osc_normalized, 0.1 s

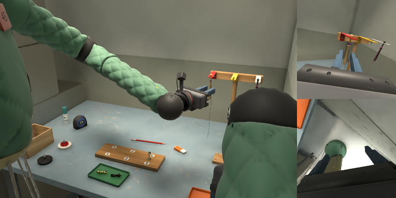R 418 -370 330, 0 0 -100, 0 -100 0, 110. L 778 174 347, 96 28 2, 28 -96 0, 23. Camera 171 -566 686, 41 84 -37, 90 -44 -1

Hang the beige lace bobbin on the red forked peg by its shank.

[0.002, 0.001, 0.000, 0.000, 0.000, 0.000, -1.00, 0.002, 0.001, -0.001, 0.000, 0.000, 0.000, 0.41]
